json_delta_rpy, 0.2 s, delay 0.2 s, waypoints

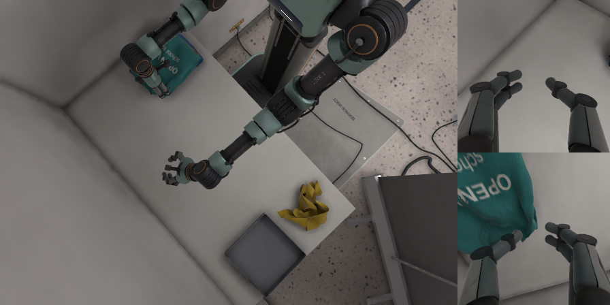R 448 -178 131, -5 13 -99, 16 98 12, 37, tips 0 -27 145, 12 26 147, -12 26 146. L 622 80 154, 37 -52 -77, -81 -58 0, 38, tips 0 28 146, 12 -27 146, -12 -27 147. Base. Camera 512 272 1322, -7 -7 -99, -74 67 0

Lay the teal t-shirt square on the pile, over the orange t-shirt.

{"right": {"position": {"x": 1.3, "y": -28.3, "z": 10.0}, "rotation": {"roll": -0.3, "pitch": 0.0, "yaw": -0.6}, "thumb": {"thumb_x": 0.0, "thumb_y": 0.2, "thumb_z": 0.0}, "index": {"index_x": 0.0, "index_y": -0.2, "index_z": 0.0}, "middle": {"middle_x": 0.0, "middle_y": -0.2, "middle_z": 0.0}}, "left": {"position": {"x": -0.1, "y": 0.4, "z": 0.8}, "rotation": {"roll": 0.1, "pitch": -0.3, "yaw": 0.0}, "thumb": {"thumb_x": 0.0, "thumb_y": 0.3, "thumb_z": 0.1}, "index": {"index_x": 0.0, "index_y": -0.3, "index_z": 0.1}, "middle": {"middle_x": 0.0, "middle_y": -0.3, "middle_z": 0.1}}, "base": {"forward": 0.5, "left": 0.9, "turn_left": 0.0}}
